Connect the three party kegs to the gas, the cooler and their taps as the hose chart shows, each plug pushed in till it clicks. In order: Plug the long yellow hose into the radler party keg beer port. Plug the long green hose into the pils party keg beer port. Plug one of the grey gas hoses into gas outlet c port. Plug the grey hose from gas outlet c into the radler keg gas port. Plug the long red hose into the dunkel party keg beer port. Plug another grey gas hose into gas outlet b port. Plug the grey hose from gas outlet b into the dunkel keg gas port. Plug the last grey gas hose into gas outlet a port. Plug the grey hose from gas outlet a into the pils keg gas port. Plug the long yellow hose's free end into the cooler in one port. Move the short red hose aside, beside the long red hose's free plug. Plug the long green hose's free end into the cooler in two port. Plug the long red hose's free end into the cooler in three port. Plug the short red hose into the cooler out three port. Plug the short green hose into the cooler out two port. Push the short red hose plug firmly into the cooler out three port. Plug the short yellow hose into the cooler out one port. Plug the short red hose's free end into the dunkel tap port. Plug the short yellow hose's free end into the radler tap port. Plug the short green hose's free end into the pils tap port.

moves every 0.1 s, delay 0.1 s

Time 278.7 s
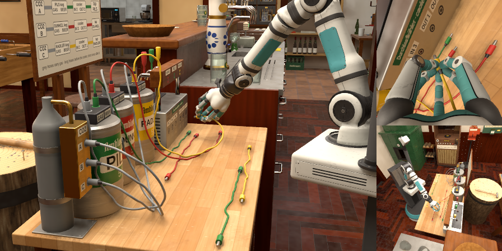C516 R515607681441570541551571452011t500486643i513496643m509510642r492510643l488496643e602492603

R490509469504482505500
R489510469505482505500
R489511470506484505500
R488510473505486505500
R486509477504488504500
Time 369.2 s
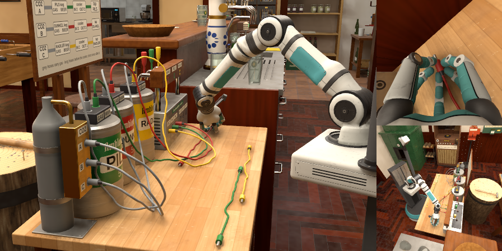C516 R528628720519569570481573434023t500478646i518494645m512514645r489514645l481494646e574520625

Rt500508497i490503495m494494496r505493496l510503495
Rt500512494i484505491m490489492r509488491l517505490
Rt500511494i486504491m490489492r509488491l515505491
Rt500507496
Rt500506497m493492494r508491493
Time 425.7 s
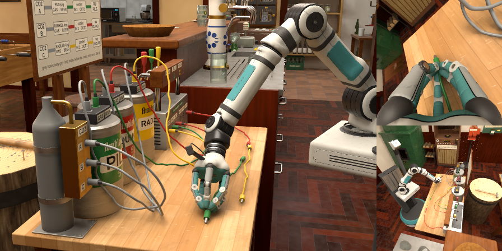C516 R513627520482563424514578561008t500493646i510500647m503509642r486512648l490499647e588510587

hold
hold
hold
hold
hold
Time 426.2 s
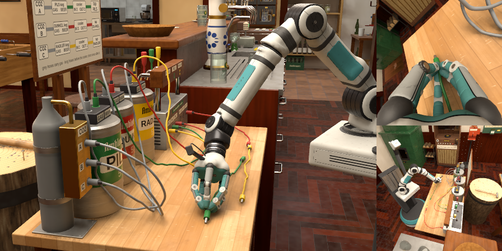C516 R513627520482563424514578561008t500493646i510500647m503509642r486512648l490499647e588510587

hold
hold
hold
hold
hold
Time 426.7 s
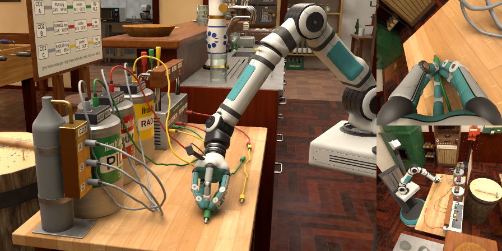C516 R513627520482563424514578561008t500493646i510500647m503509642r486512648l490499647e588510587

hold
hold
hold
hold
hold
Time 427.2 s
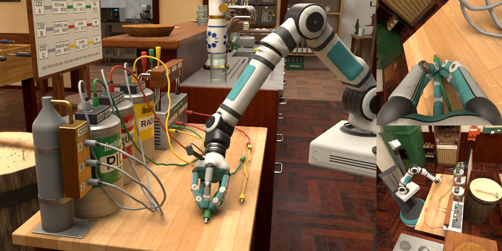C516 R513627520482563424514578561008t500493646i510500647m503509642r486512648l490499647e588510587

hold
hold
hold
hold
hold
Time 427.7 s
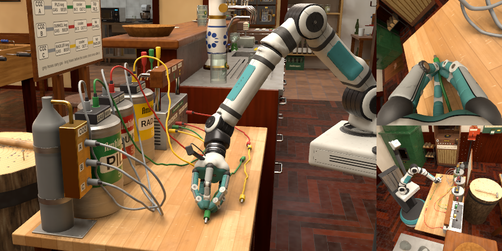C516 R513627520482563424514578561008t500493646i510500647m503509642r486512648l490499647e588510587

R499496497
R497493491
R493492482
R490494475
R488499471
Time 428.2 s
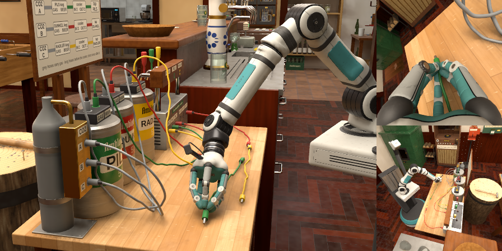C516 R511625516482563424514578561008t500493646i510500647m503509642r486512648l490499647e588511586

R487504470
R489507475
R493509482
R497507490
R499503496
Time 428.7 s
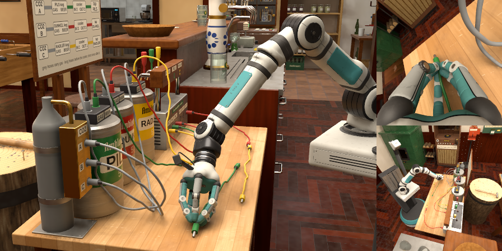C516 R504627502483563425514577562008t500493646i510500647m503509642r486512648l490499647e584518579

hold
R501501500
hold
hold
Ri490500495
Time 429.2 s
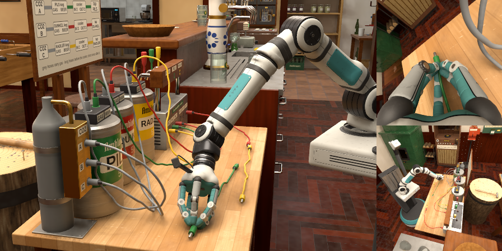C516 R504628501482563424514578561007t500493646i510500647m503509642r486512648l490498647e583519578

Rt500504497i491500495r508495495l508501495
R501500500t500498499i498498498m505502502r505498497l502499498
Rt500490500i507495499m508506503r502503498l493496499
Rt500487501i511494500m509509504r500506499l489495500
Rt500489501m508509504r500507500
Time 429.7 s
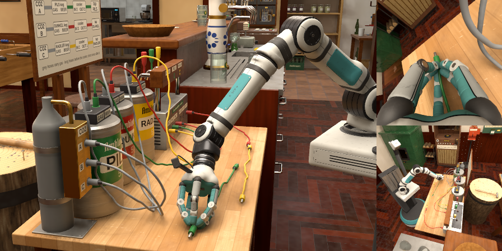C516 R504628501483563425514577562010t500489646i512498647m506510643r487511647l488497646e583519578

Rm506508504r499508502
Rm506508503r499508502
Rm506508503r499509502
Rm505508503r499509502
Rm505509503r499509502
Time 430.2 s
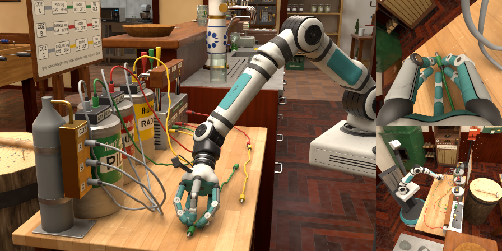C516 R504628500482563425514578562024t500478647i521493647m512515645r488514645l479493647e583519578

R501502501r499509503
R501501502m504509503r499510503
R501501502m504509503
R501500502r499509503
R502498502
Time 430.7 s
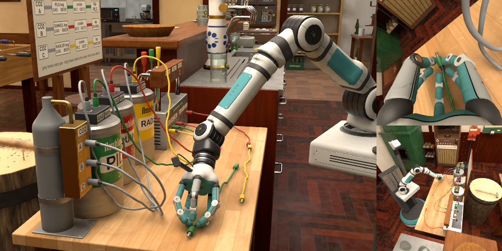C516 R504627500482563425514577562028t500478647i521493647m514517646r487517646l479493647e584518578

R502493502
R501489501t500497500i503499500m503507502r497508502l497499500
R501486500t500494500i506498500m503504500r495505500l494498500
R501486500t500491500i509497500m503502498r495502498l491497500
R501488501t500492500r496500498
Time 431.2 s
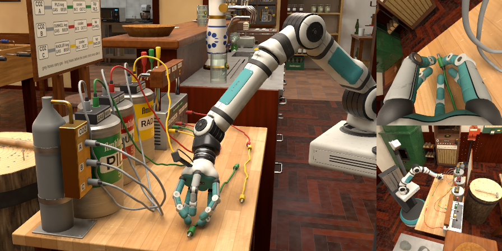C516 R504624501482563425514578562041t500475647i523493647m518526649r485527649l477492647e585516579

R501491501i505498500m501500499
hold
hold
Rl499500500
hold
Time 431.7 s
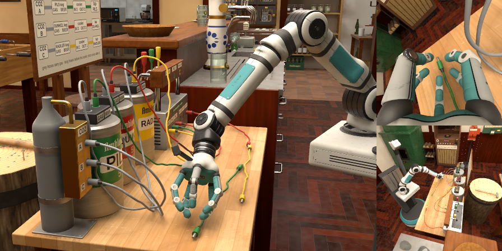C516 R504620501482563424514578562049t500468647i531490647m519526647r481526647l470490647e587514579

hold
hold
R501498500
R501494500e499496499
R501487500e499489499
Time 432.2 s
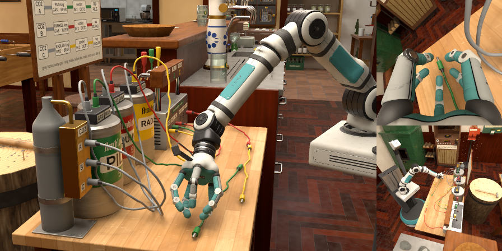C516 R504620501482563424514578562049t500467647i531490647m519526647r481527647l469490647e587514579

R502480500e499483499
R502474500e500479500
R501471500e501477500
R501475501e499479500
R501478501e499480499
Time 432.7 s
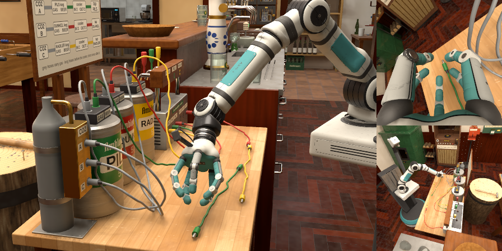C516 R504609501482563424514578562049t500467647i531490647m519526647r481527647l469490647e587504580

R501479500e498481499
R501478500e499481499
R501479500e498482499
R501479501e498482499
R501479501e499481499
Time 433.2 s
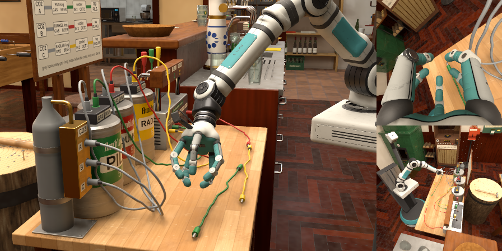C516 R504598501482563424514578562049t500467647i531490647m519526647r481527647l469490647e587493580

R501481500e498482499
R501486500e496486498
hold
hold
hold
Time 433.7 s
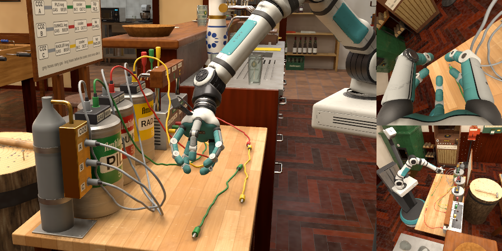C516 R504590501482563424514578562049t500467647i531490647m519526647r481527647l469490647e587484579

hold
hold
R507504505499506499500
R513511511499512498500
R517515515499515498500
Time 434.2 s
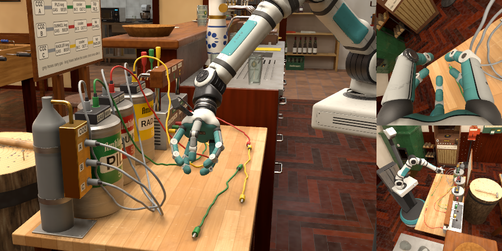C516 R504591501480563425517578561049t500467647i531490647m519526647r481527647l469490647e587484579

R519516517499517498500
R519516518500518497500
R519516519501519496500
R518515519501519495500
R518514519501518495500
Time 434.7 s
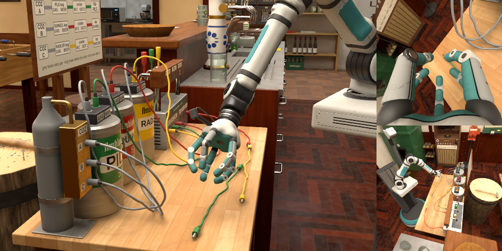C516 R513600511461564434539577551049t500467647i531490647m519526647r481527647l469490647e593478579

R517512519502518495500
R517511519503517494500
R515508519504516492500
R513506520504516490500
R511503520505515490500
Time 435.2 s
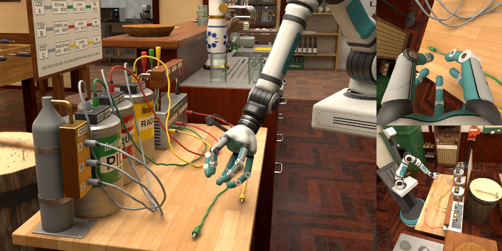C516 R522607522450572451562569538049t500467647i531490647m519526647r481527647l469490647e599475578

R510502520506514489500
R509499518506513488500
R508499518506513488500
R508499518507513489500
R509499518507513488500
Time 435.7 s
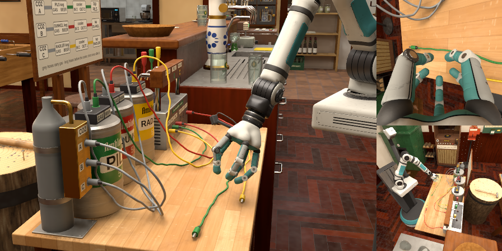C516 R527609532456585472583551524049t500467647i531490647m519526647r481527647l469490647e604471580

R510500518507514488500
R510501518507514489500
R510501518506514489500
R511502519505513488500
R511504519504513488500
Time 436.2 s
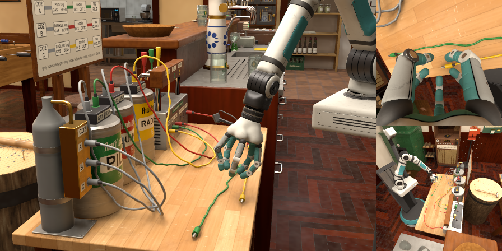C516 R533610543471595492595529506049t500467647i531490647m519526647r481527647l469490647e605470580

R510505519502513487500
R509507518501512487500
R509510516501510489500
R508513513500508491500
R506517510500506492500
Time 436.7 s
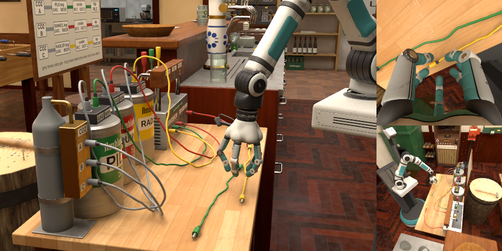C516 R538614552493600500599507485049t500467647i531490647m519526647r481527647l469490647e601472582

R503524506500504496500
R501528502500501499500
R501519500
hold
hold
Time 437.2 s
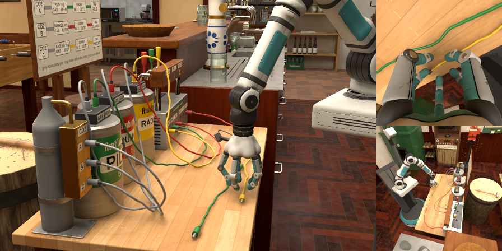C516 R540626555500600500598500479049t500467647i531490647m519526647r481527647l469490647e593479580

hold
R500506501
R500513501500501500500
R501512500
R501507500
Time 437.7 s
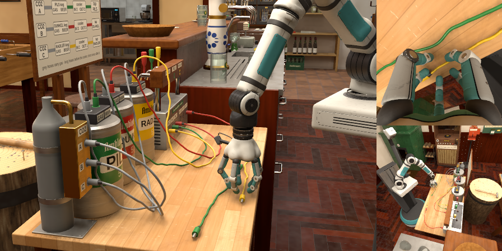C516 R540629555500600500598500478049t500467647i531490647m519526647r481527647l469490647e591481579

hold
hold
Rt500502500i498501500m498498500r501498500l502500500
Rt500505500i495502500m497496500r503496500l505501500
Rt500505500
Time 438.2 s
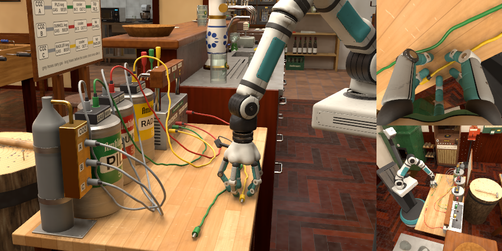C516 R540630555500600500598500478048t500468647i530490647m519526647r481526647l469490647e590482579

Rt500505500i495502500m497496500r503496500l505502500
Rt500505500i495502500m497496500r503496500l505502500
Rt500505500i495502500m497496500r503496500l505502500
Rt500505500i495502500m497496500r503496500l505502500
Rt500505500i495501500m497496500r503496500l505502500
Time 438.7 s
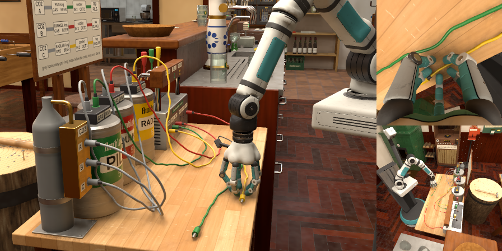C516 R540630555500600500598500478034t500476647i523493647m515520647r485521647l476492647e590482579

Rt500505500i495501500m497496500r503496500l505502500
Rt500505500i495501500m497496500r503496500l505502500
Rt500505500i495502500m497496500r503495500l505502500
Rt500505500i495502500m497496500r503495500l505501500
Rt500505500i495502500m497495500r503495500l505501500
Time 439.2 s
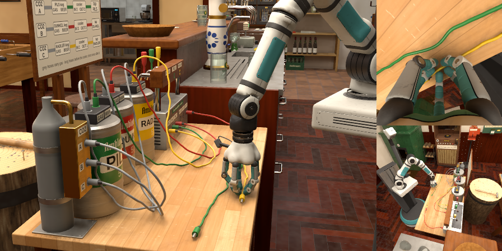C516 R540630555500600500598500478020t500484647i517494647m511515647r489515647l483495647e590482579

Rt500505500i494502500m496495500r504495500l506502500
Rt500505499i494502499m496495499r504495499l506502499
Rt500506500i493502499m495494499r504494499l507503499
Rt500506499i491503500m495494498r505493498l508503499
Rt500506499i491503500m496495499r506492499l506502499
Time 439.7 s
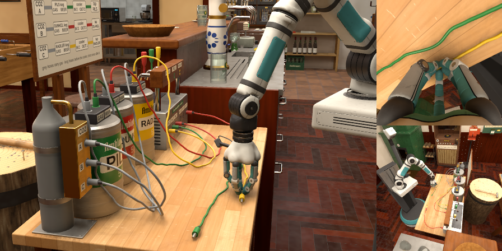C516 R540630555500600500598500478010t500490647i513496648m508511648r491512649l487495649e590482579

Rt500508499m498497497r502496497l504501497
Ri496500496
Rt500508499i493501497m496494497r505493497l509503497
Rt500507495i486503495m494490496r510487496l515505496
Rt500509492i482504493m491487493r512484493l519506493
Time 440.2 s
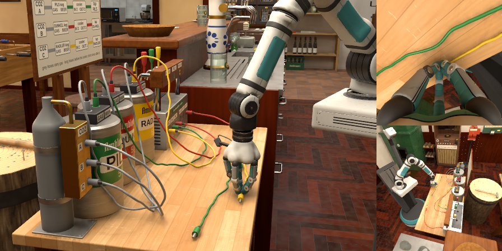C516 R539629555500600500598500478005t500494650i511498650m506510647r492511649l487496649e590481579

Rt500511492i481505491m490486494r512483493l520507492
hold
hold
Rt500511494
hold
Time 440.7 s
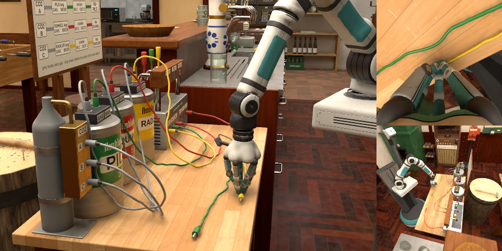C516 R540629555500600500598500478000t500493649i510497652m505506649r495506651l490495652e591481579

hold
hold
R499506495
R497505487
R494505477500501501500
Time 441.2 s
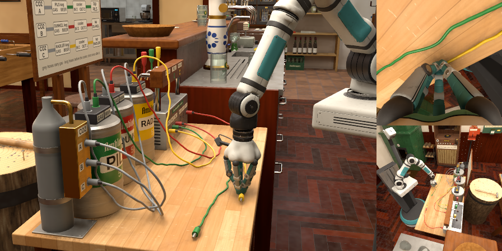C516 R540629554500600500598500478000t500493649i510496652m506506650r495505650l490495652e590481578

R492505469499502501500
R491505461499502500500
R490504457499502500500
R491504458499502501500
R492504465
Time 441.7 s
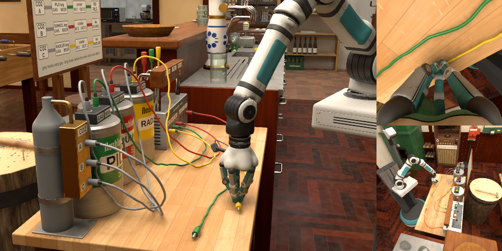C516 R535629538500600501597500475000t500493649i510496652m506506650r495505650l490495652e589487570

R495504473499501500500
R496503481499501500500
R498503489
hold
hold
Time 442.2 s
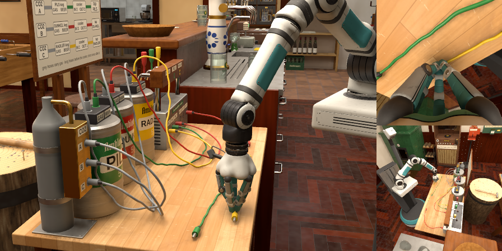C516 R532629525500600501596500473000t500493649i510496652m506506650r496505650l490495652e589491565

hold
hold
Rt500506495i486505493m493494494r506492495l513506493
Rt500496498i498501496m500503497r499502498l502503496
Rt500488499i507498495m505510498r493510498l493500495
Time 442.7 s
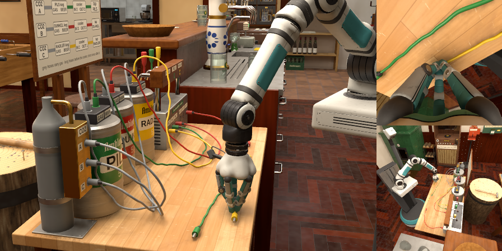C516 R532629525500600500596500473000t500492649i510496652m506506649r496505650l490495652e589491565

Rt500488499i512497496m505510497r490515498l488499496
Rt500491500i509498494m504507499r491513495l490500494
Ri506498498r492510496l493499497
Ri501500500r499501499l499499500
R501499501r501498501l501500501
